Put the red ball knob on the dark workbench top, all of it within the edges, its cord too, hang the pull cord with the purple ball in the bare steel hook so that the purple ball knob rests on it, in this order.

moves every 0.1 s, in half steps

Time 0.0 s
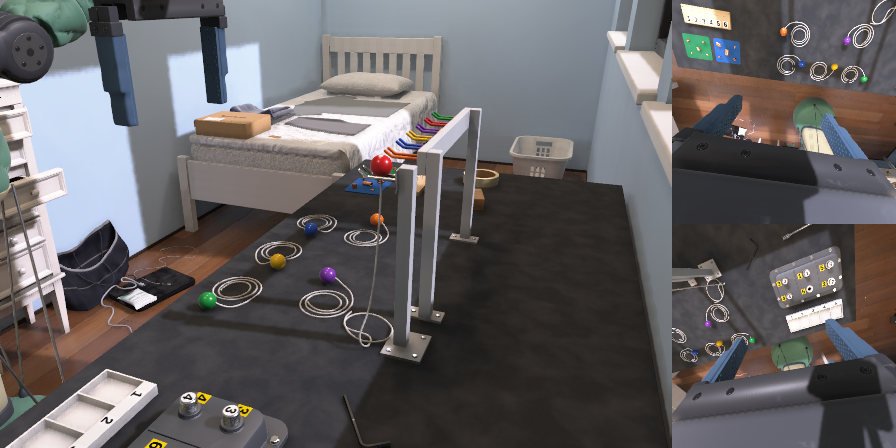C523 R457526383500600500452500412110e341487334 L485502551500600500452500412110e396454642

R496498499500500500497 L496496499
R503500503
R513502513500500500490
R531506528501498502500
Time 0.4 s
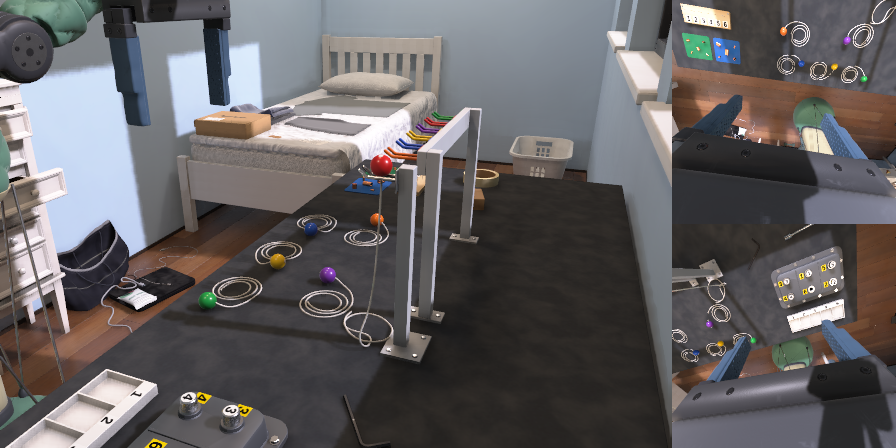C523 R458526384500600500452500412100e342488335 L484501551500600500452500412110e396454642

R549512545503498503492
R566518558503498503500
R574520563501496504491
R578520568501496504500
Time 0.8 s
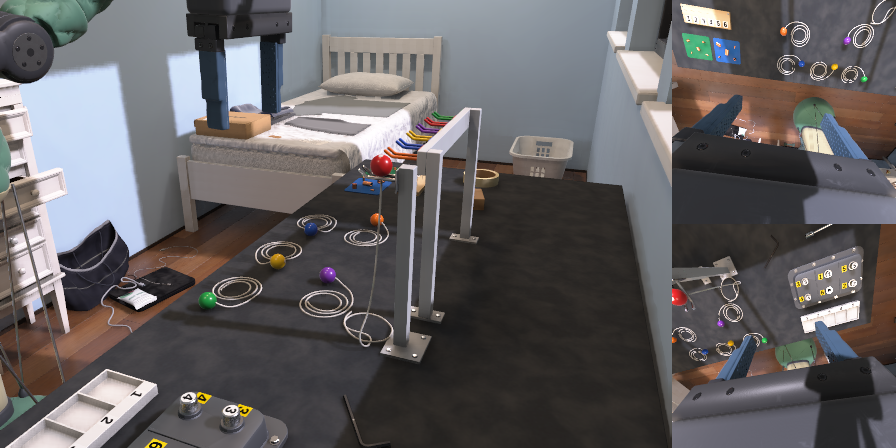C523 R474531397496600502455500411083e357490346 L485502551500600500452500412110e396454642

R578520568503496503491e594518590
R578520568503496503500e590516598
R578518568501496502492 L495496498
R581520570501496502500
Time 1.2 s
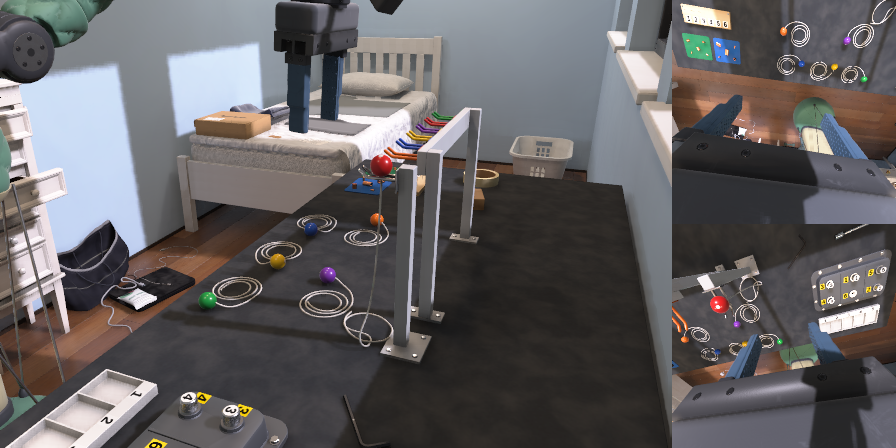C523 R491535412493600503457500410066e373492364 L485502551500600500452500412110e395453642

R580522568503496503493
R575522565503498503500
R566518558501498502497
R552512548501498502500
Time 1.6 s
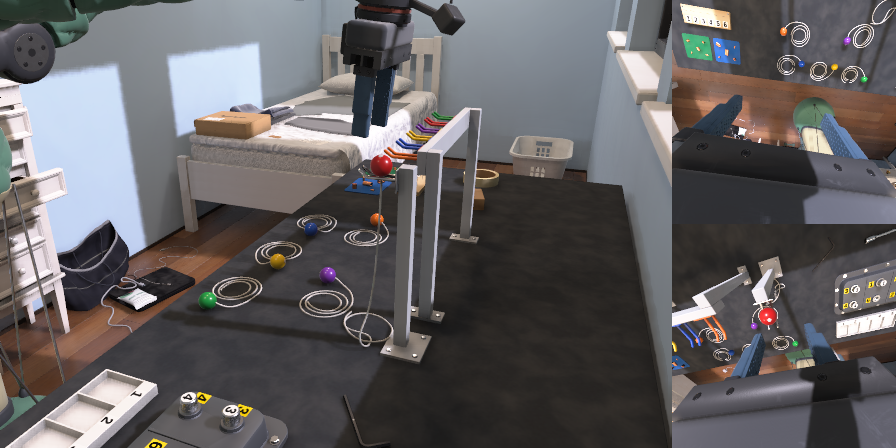C523 R507540426489599505459500409056e388496388 L485502551500600500452500412110e396453642

R531506530 L494494500
R513502514
R501498504 L495494498
hold
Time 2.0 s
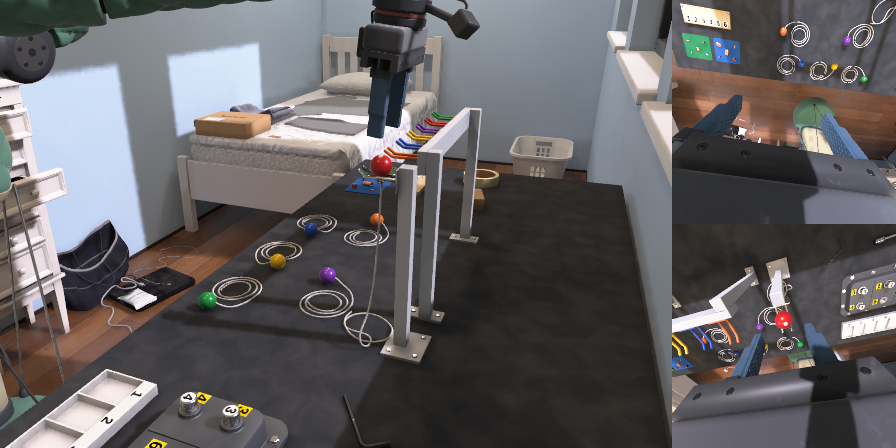C523 R511541429489599505459500409056e392498397 L484501551500600500453500412110e395453642

hold
R497500499
R496506499
R494516500
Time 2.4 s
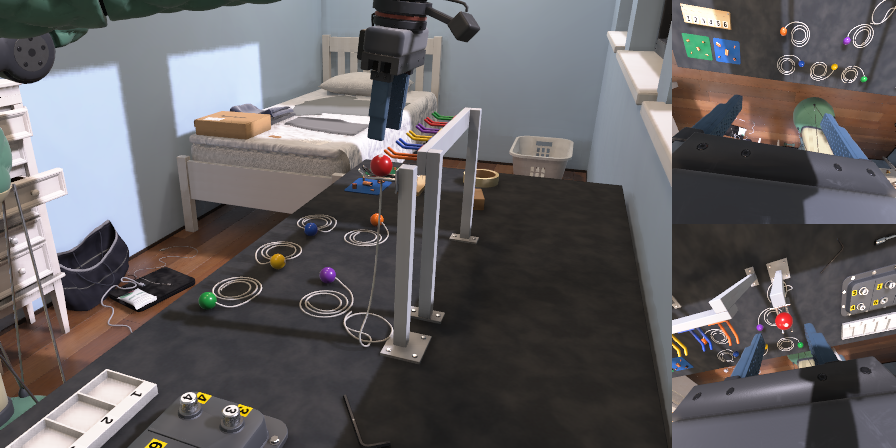C523 R511542429489599505459500409056e392498397 L485502551500600500453500412110e395453642

R493530498500498500500 L496496499
R494542500
R492546501500500500500
R492542501
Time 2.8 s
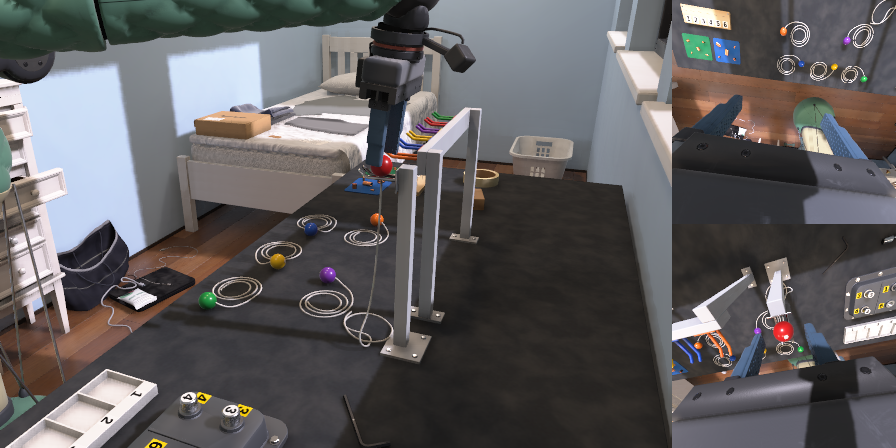C523 R510551429489599505460500409056e392502395 L485502551500600500452500412110e395453642

R494530500
R494518502
hold
hold
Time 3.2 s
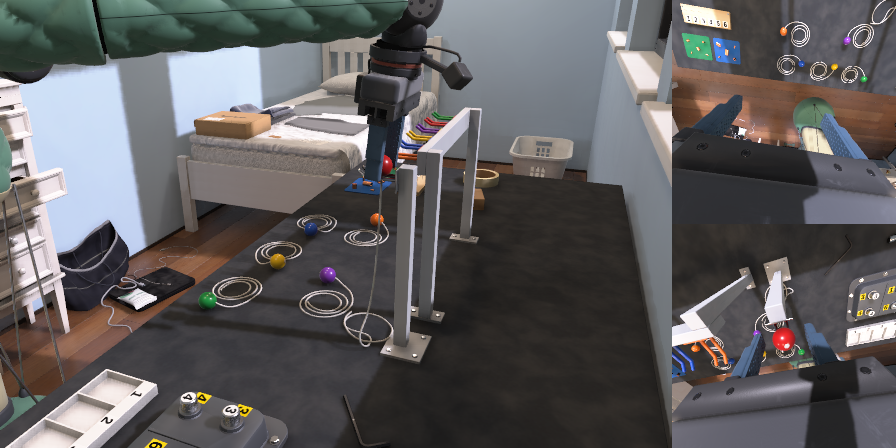C523 R510555429489599505460500408056e392505394 L485502551500600500452500412110e395453642

R496496499500500500460
R497498499500500500460
R497498499500500500460
R496498499500500500460
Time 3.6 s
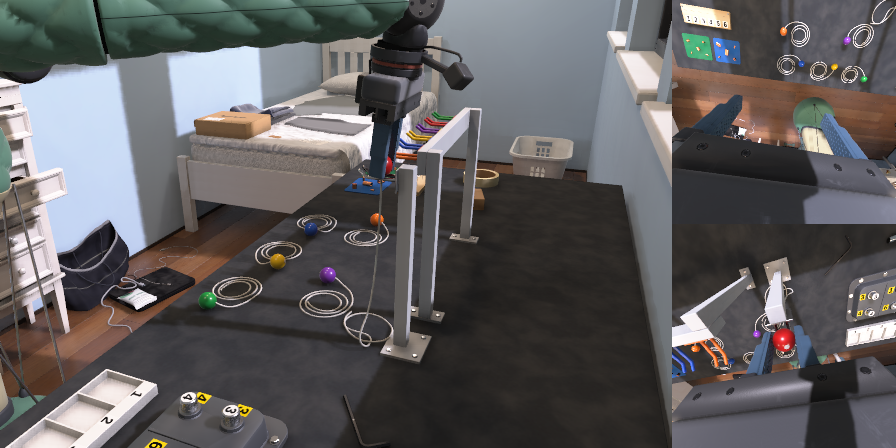C523 R510555429489599505460500409028e392505394 L485502551500600500452500412110e395453642

R494496500500500500471
hold
hold
hold
R497490499
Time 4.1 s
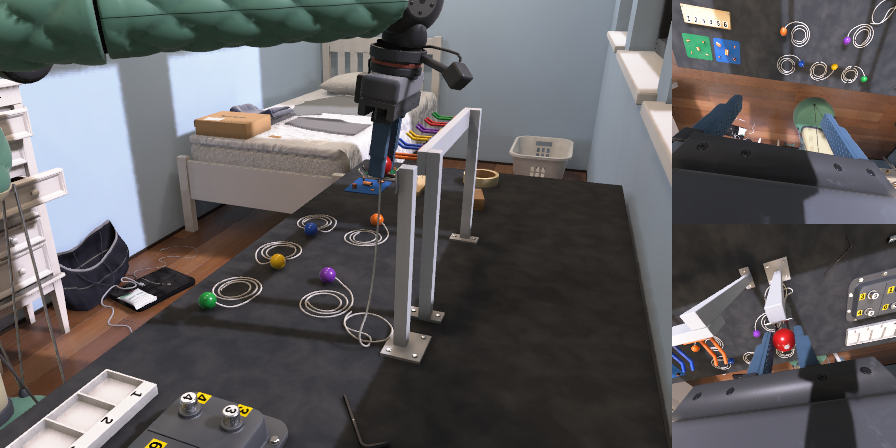C523 R510555429489599505460500409028e392505394 L485502551500600500452500412110e395453642

R496482499
R486474503
R475470508
R460472514
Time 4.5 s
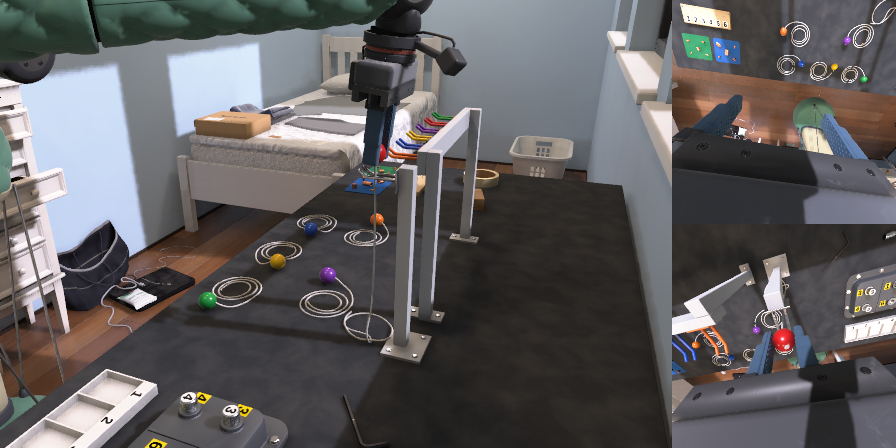C523 R507550430489599504460500409028e391502392 L485502551500600500452500412110e395453642

R446480521
R439490525502500499500
R437496526
R451498519e492502484
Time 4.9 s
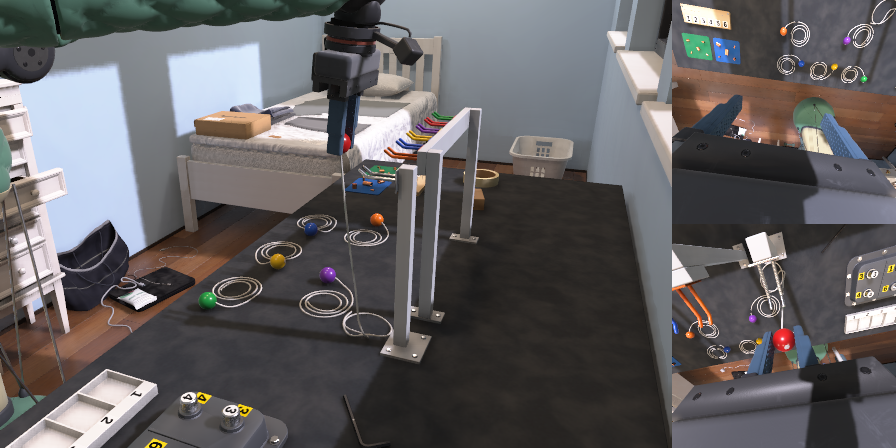C523 R495549435490599505460500408028e385500380 L484502551500600500452500412110e395453642

R470500510
R484498508
hold
hold
hold
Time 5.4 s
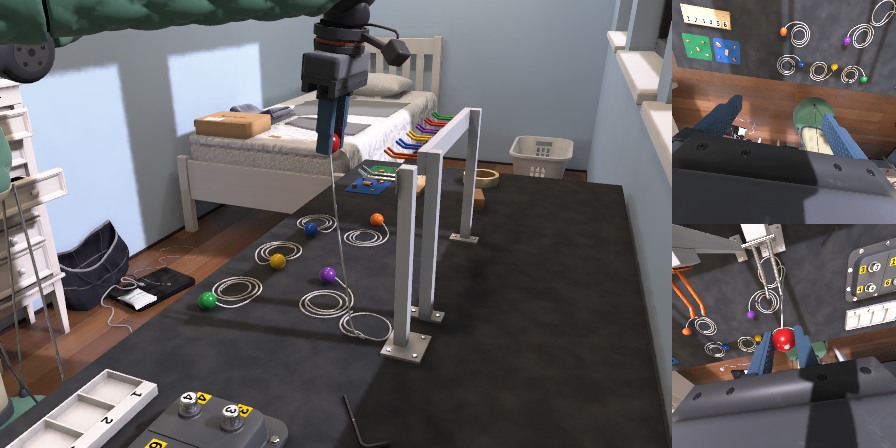C523 R493549436489599505460500408028e384499378 L485502551500600500452500412110e396453642

hold
hold
R496496499
R494494500
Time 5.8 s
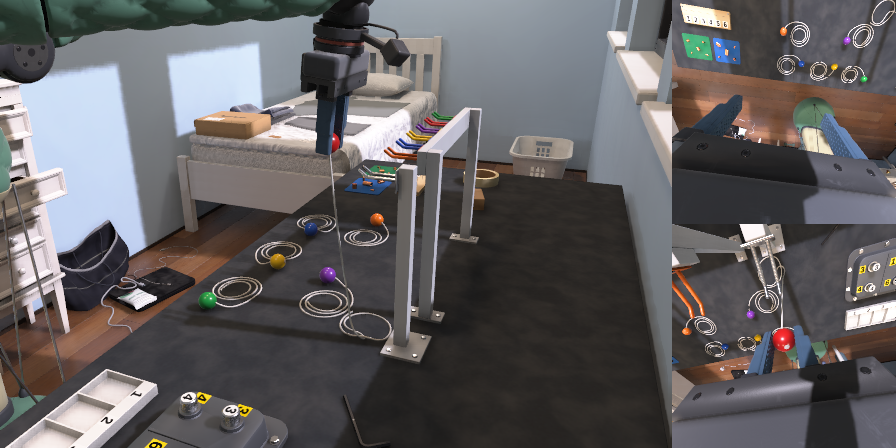C523 R493549436489599505460500408028e384499378 L485502551500600500452500412110e396453642

hold
hold
R497496497
hold
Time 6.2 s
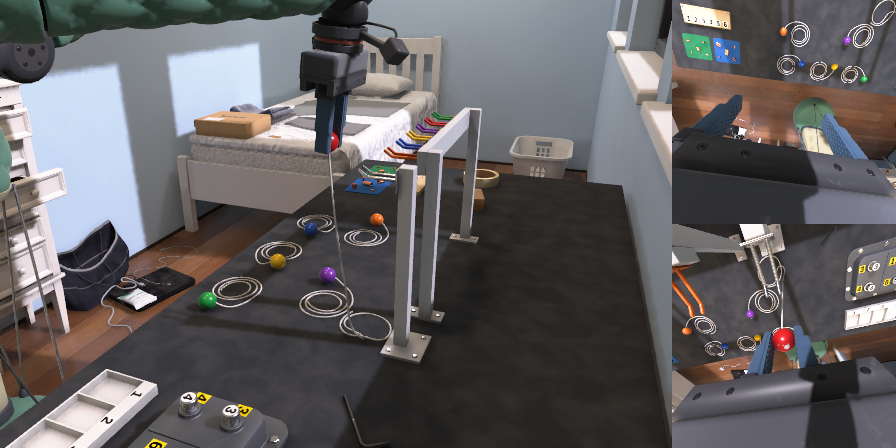C523 R492549436489599505460500408028e383499377 L485502551500600500452500412110e395453642

hold
R496498499
R491506492499502496500
R484520484495504491500
R471538470492508484500
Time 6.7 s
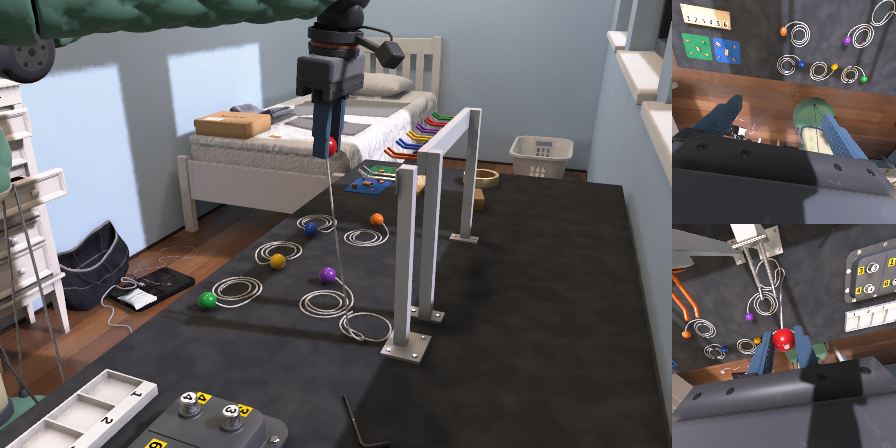C523 R491551435492600504458500409028e382500374 L485502551500600500452500412110e396453642

R460556457490510478500
R452570445487512475500
R449576443485512474500
R448580446484514472500
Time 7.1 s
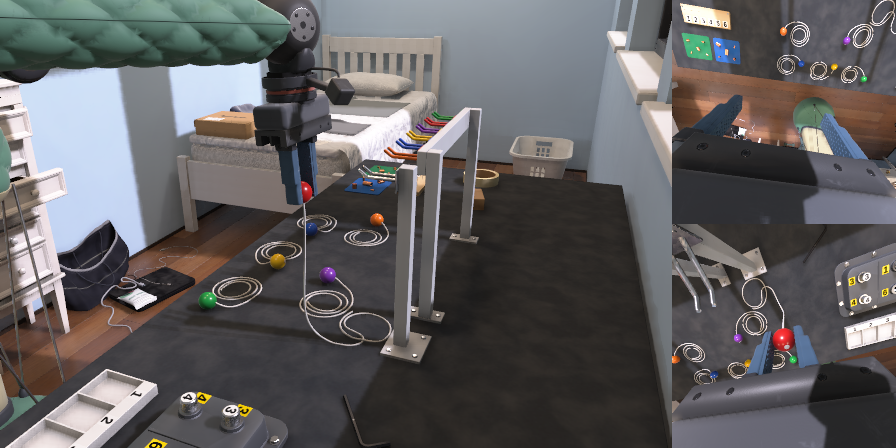C523 R482566424510599494451500413028e371502357 L484501551500600500453500412110e395453642

R447580450484514472500
R445584462481514470500
R443584475480514473500
R441588488480514473500
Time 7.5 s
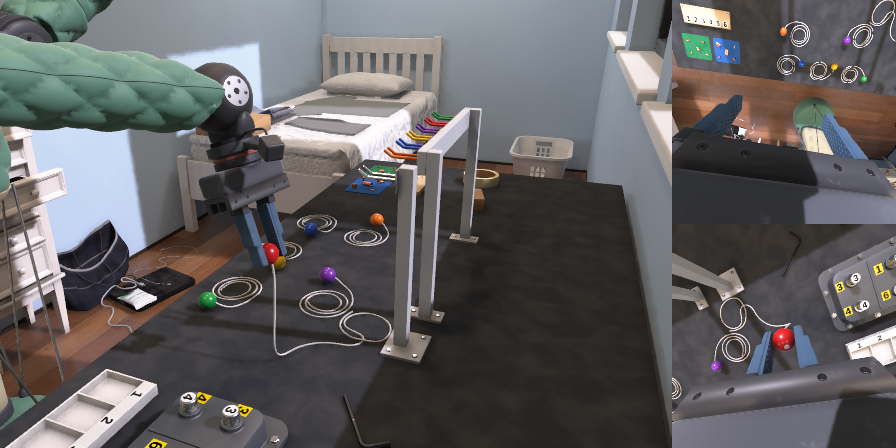C523 R473582416527594482443500418028e361506346 L485502551500600500452500412110e396453642

R439590495480514473500
R439592500479514475500
R442590498479514475500
R451582498480512479500e517542511
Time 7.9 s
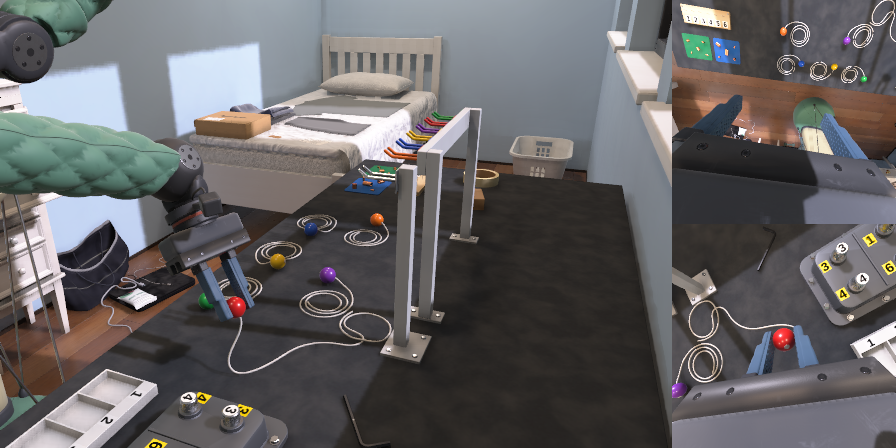C523 R459604415543582463434501425028e360514344 L485502551500600500452500412110e396453642

R460574499485508486500
R475558500490506491500
R487546500
R495528498
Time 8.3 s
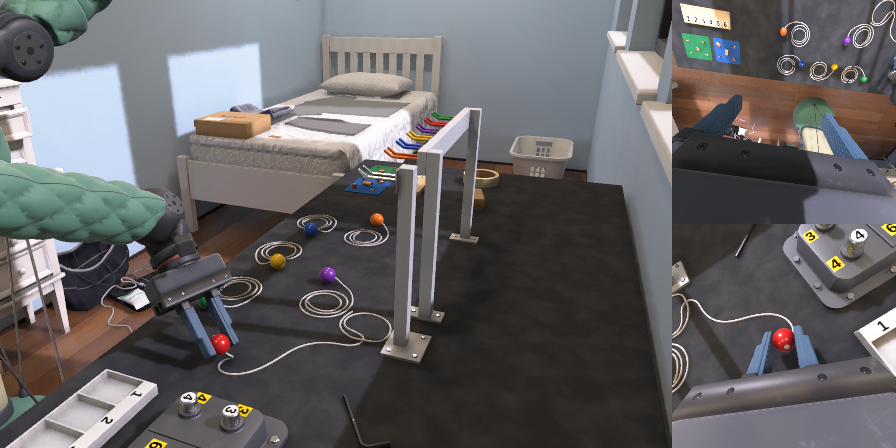C523 R454617415547575455431500428028e362521346 L485502551500600500452500412110e396453642

R495516498
R497504499
hold
hold
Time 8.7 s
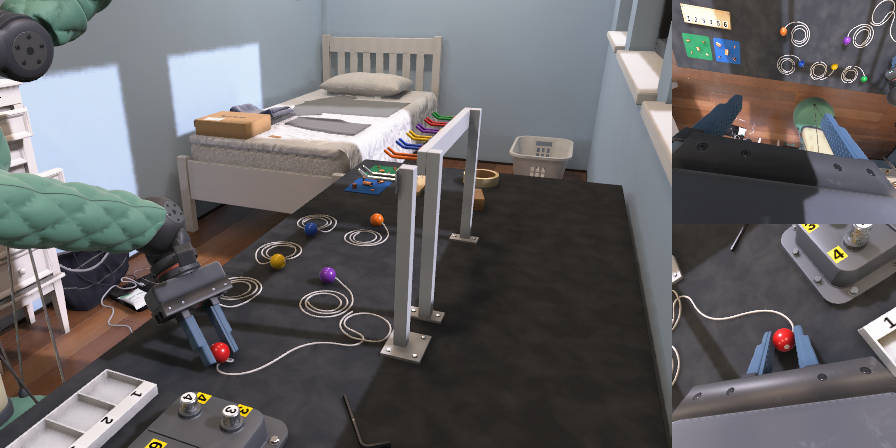C523 R454620415548575455431500428028e362523346 L485502551500600500452500412110e396453642

hold
R497500499500500500528
R497498499
hold
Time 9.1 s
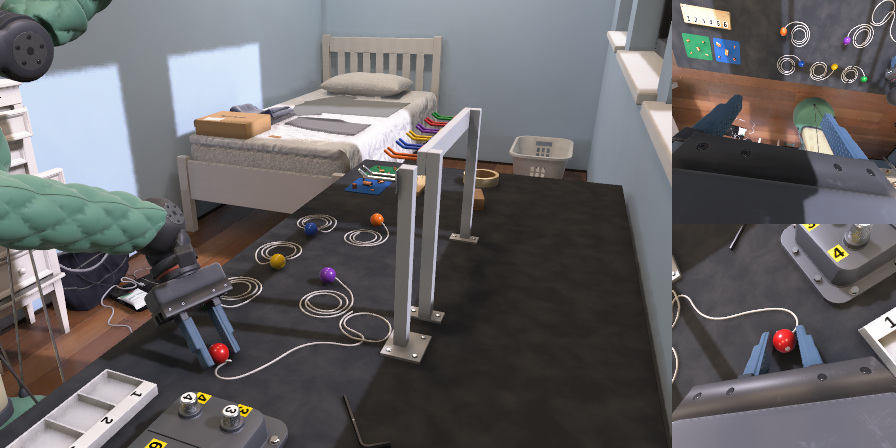C523 R454620415547576455431500428045e362523346 L485502551500600500452500412110e396453642

hold
hold
hold
hold
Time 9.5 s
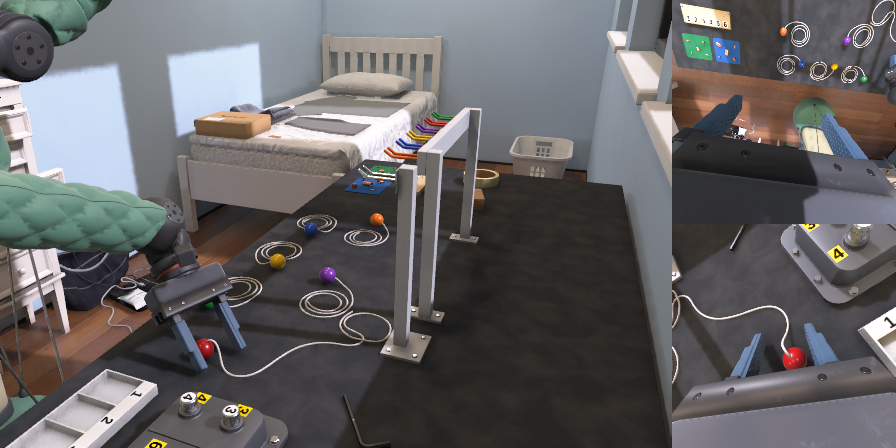C523 R454620415547576455431500428056e362523346 L485502551500600500452500412110e396453642

hold
R494488502500498500500
R494476506501496502500
R496460518503494503500
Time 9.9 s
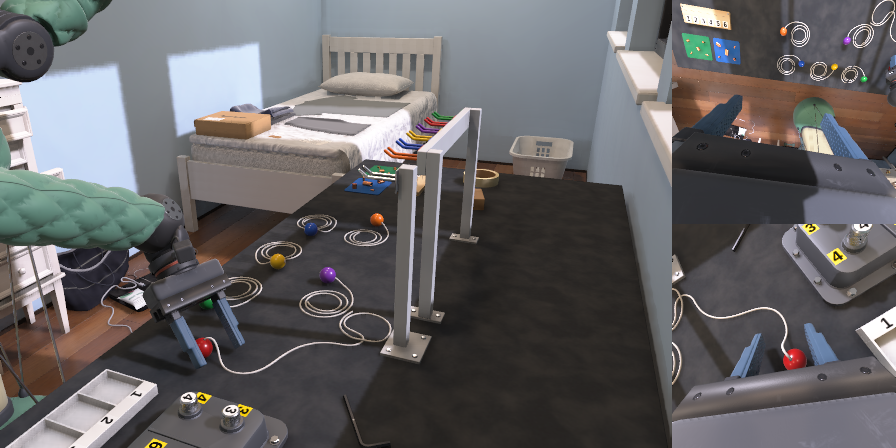C523 R453619415548576455431500427056e362521346 L485502551500600500452500412110e396453642

R501452534504490505500
R516454552504488505500
R531456567506486506500
R546466579506486506500
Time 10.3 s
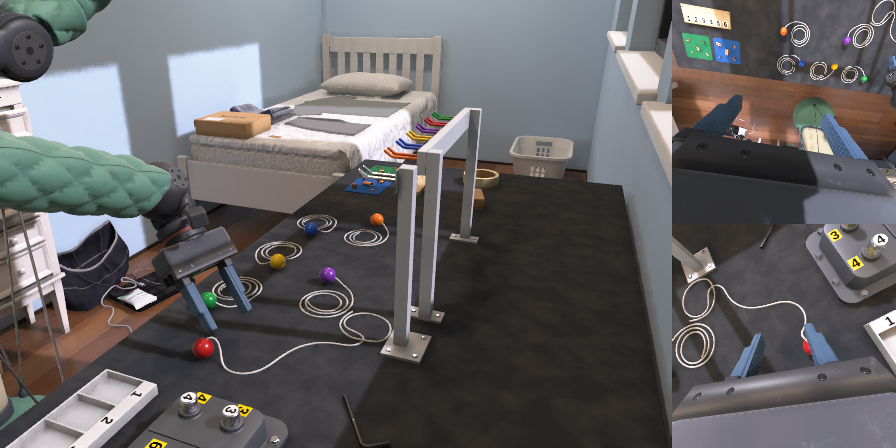C523 R457609426548579462438500421056e365516350 L484502551500600500452500412110e396453642

R552472584504486507500
R554476591504486507500
R554480589506486506500
R554488589506486506500
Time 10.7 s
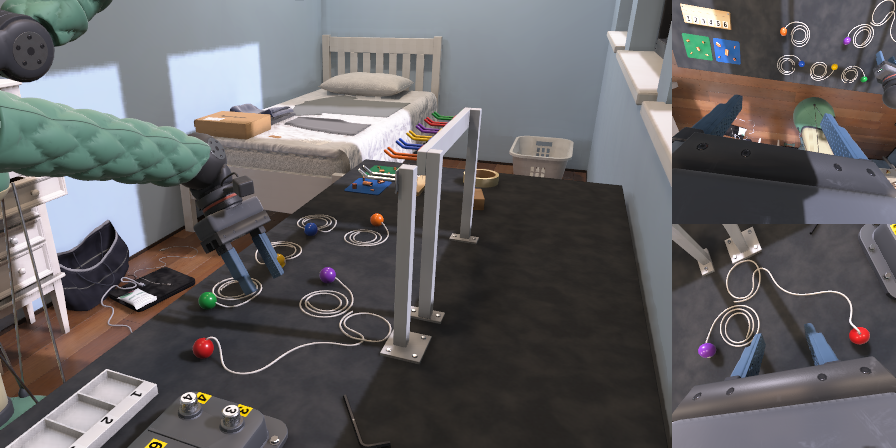C523 R468604444547583470446500416056e376515362 L485502551500600500452500412110e396453642

R556498589504484507500
R556504589504484507500
R553508588504486505500
R549508583504488505500
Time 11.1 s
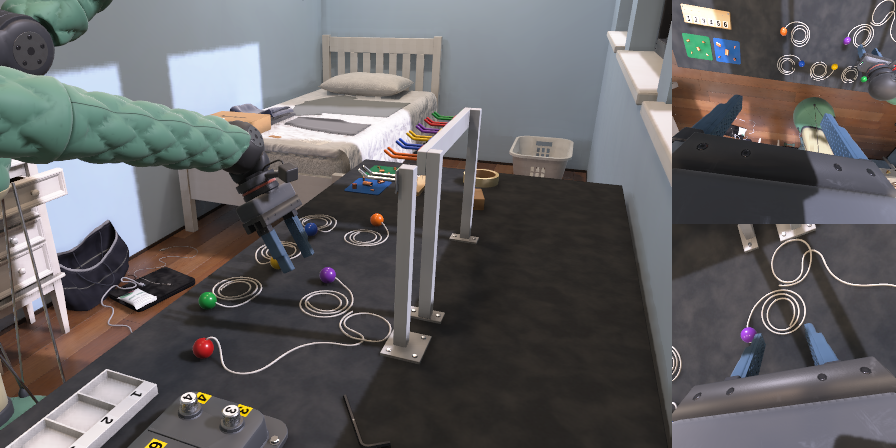C523 R480605464545586477456499410056e386518378 L485502551500600500452500412110e396453642

R544506574504488505500
R533504554503490503500
R517500532503494501500
R507498515
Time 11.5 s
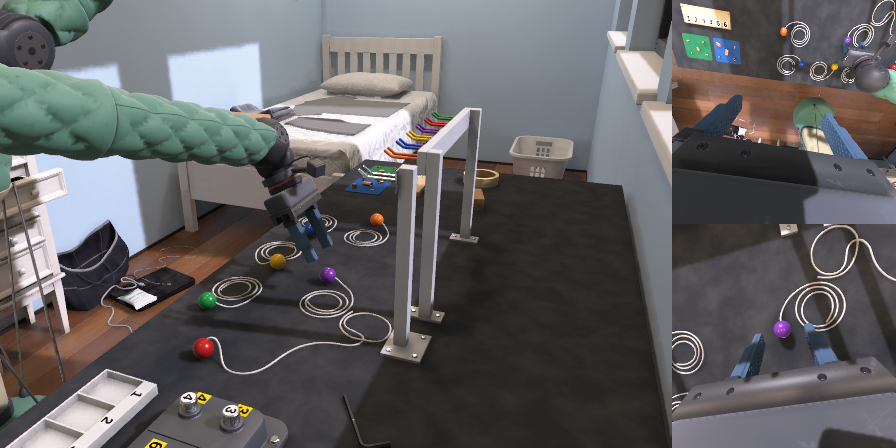C523 R488607476543588482462500408056e391521388 L485502551500600500452500412110e396453642

hold
hold
hold
R499504498
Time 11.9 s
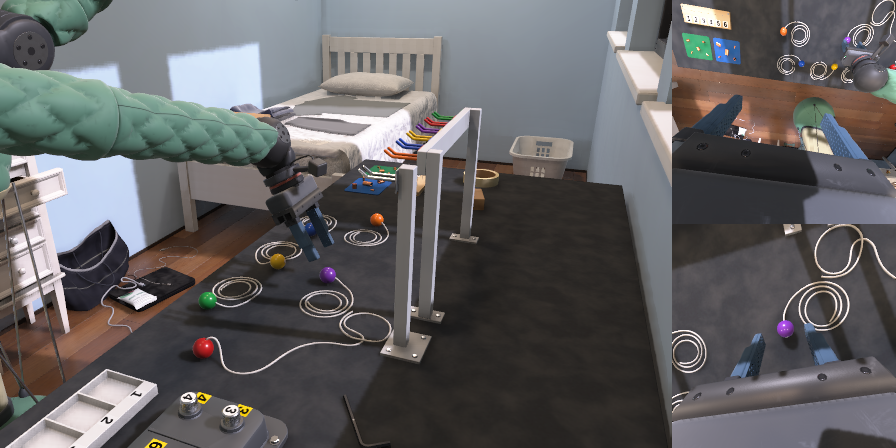C523 R488607476544588482462500407056e391521389 L485502551500600500453500412110e396453642

R503514497
R507530496
R509540495
R507542496
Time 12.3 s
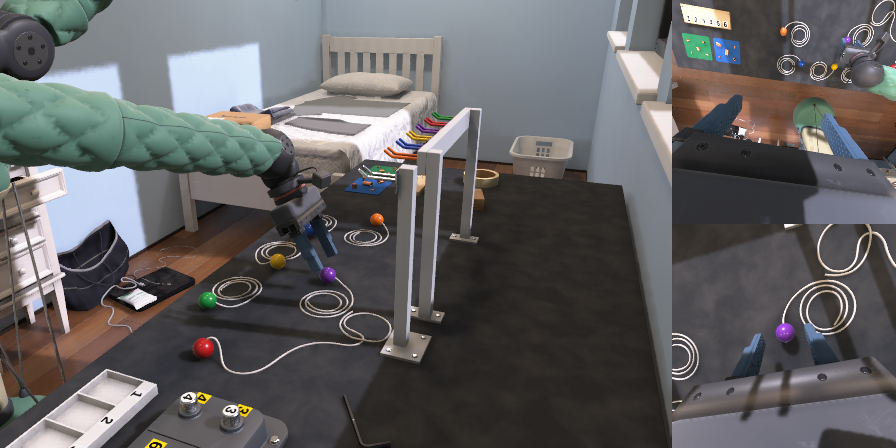C523 R490613476544588482462500408056e392525390 L485502551500600500452500412110e396453642

R507536496
R503526497
R501516497
hold
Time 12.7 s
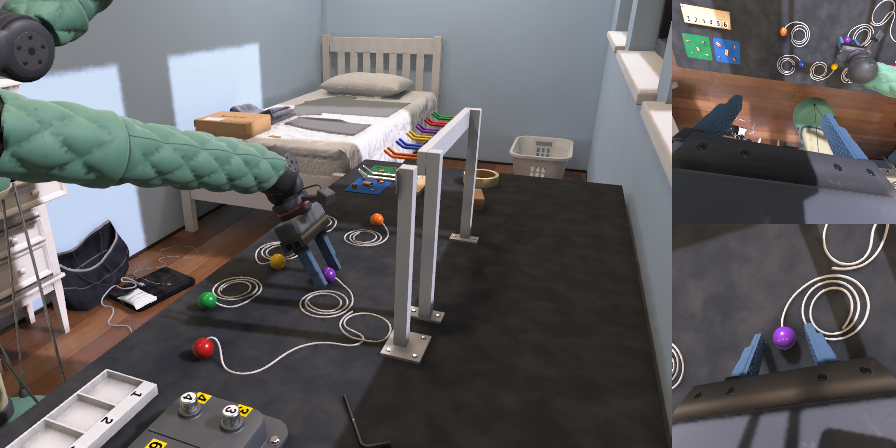C523 R491620475544588482462500407056e392529391 L485502551500600500452500412110e396453642

hold
R497496499500500500460
R497498499500500500460
R497498499500500500460
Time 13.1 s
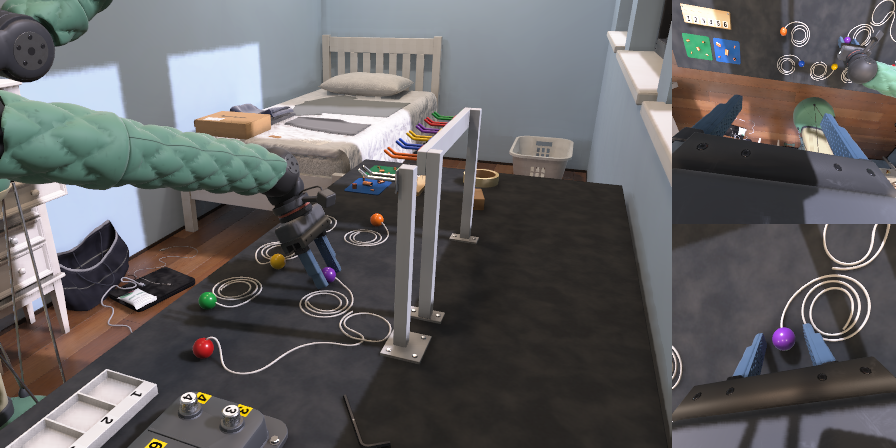C523 R492620475544588482462500407041e392529391 L485502551500600500452500412110e396453642

R497496499500500500460
R497496499500500500470
hold
hold
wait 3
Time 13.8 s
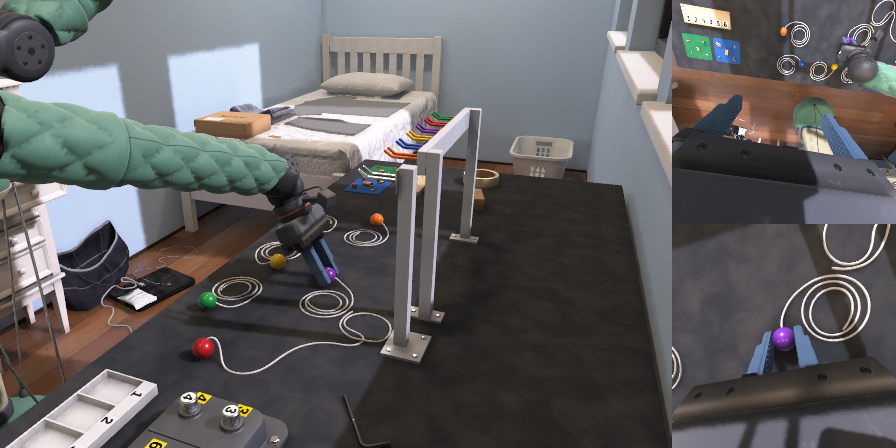C523 R492620475543588482462500407028e392529391 L485502551500600500452500412110e396453642

R498486501501500502500
R496472499502500506500
R494452496504500511500
R490434491508500516500
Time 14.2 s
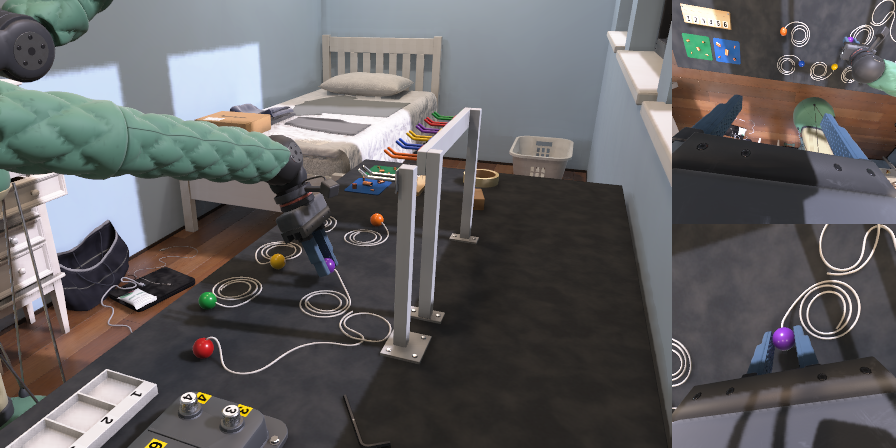C523 R491614474538591484462499407028e392527391 L485502551500600500452500412110e396453642

R489416485509500520500
R483406476510500522500
R481404469510502524500
R480402465510502524500
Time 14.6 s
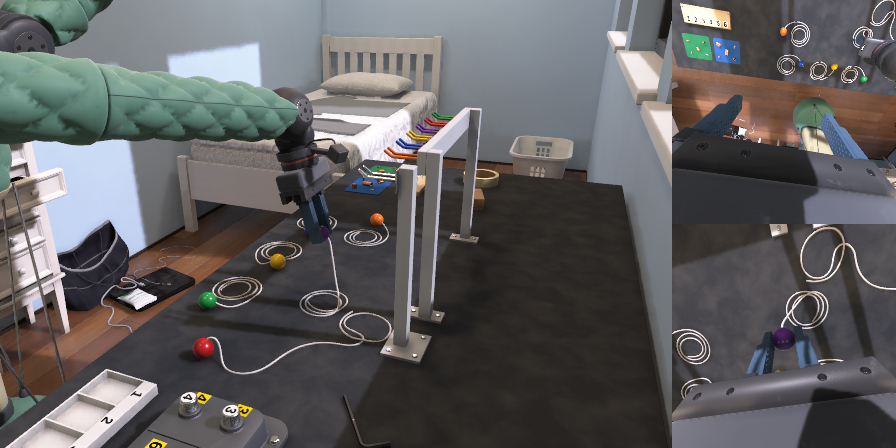C523 R489598470525596489462500408028e389519385 L485502551500600500452500412110e396453642

R481400462510500524500
R482400460510500524500
R487402456510500524500
R490408453510500524500
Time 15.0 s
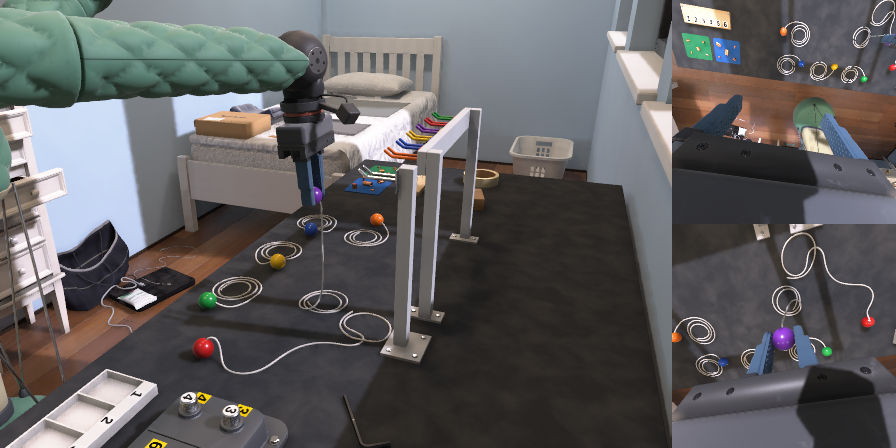C523 R486575460506600497462500408028e386511379 L485502551500600500452500412110e396453642

R495412447510502524500
R502414438510502524500
R508424432510500522500
R516430429510500522500
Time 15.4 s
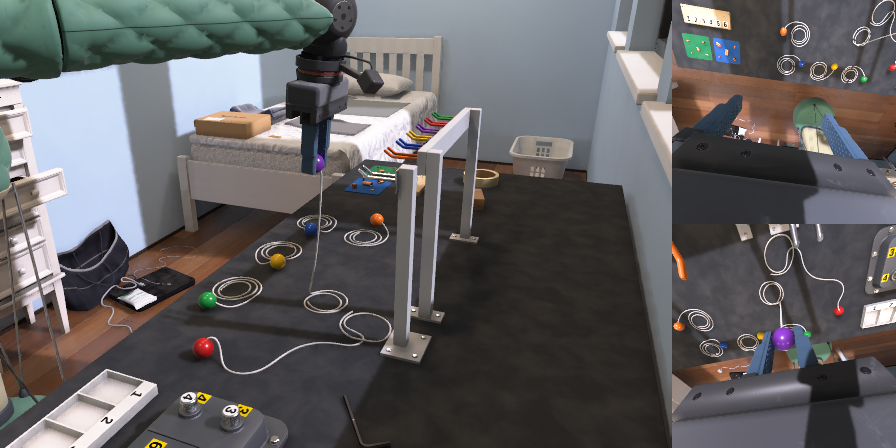C523 R487558447489599505461500408028e385506377 L485502551500600500452500412110e396453642

R522442433509500520500
R527454444506500519500
R524470460505500513500
R517482475503500508500
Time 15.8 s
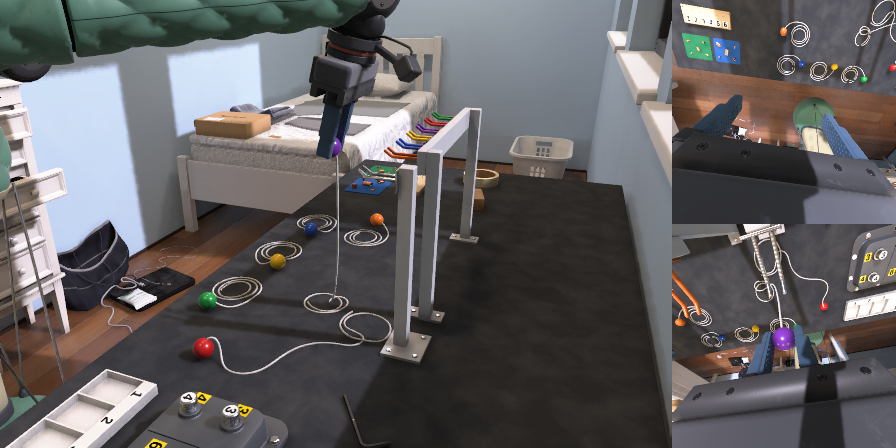C523 R493550437477597510461500408028e387505383 L485502551500600500452500412110e396453642

R506490487
R499494496
hold
hold
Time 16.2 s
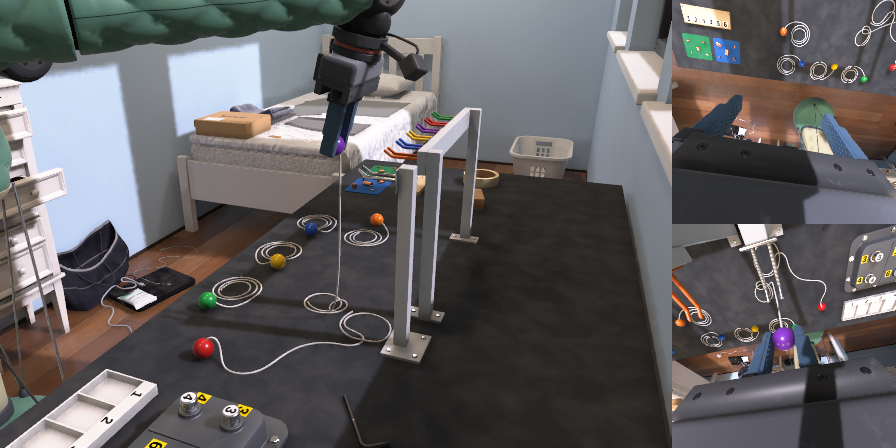C523 R494550436477597510461500408028e388504384 L485502551500600500452500412110e396453642

hold
hold
hold
hold
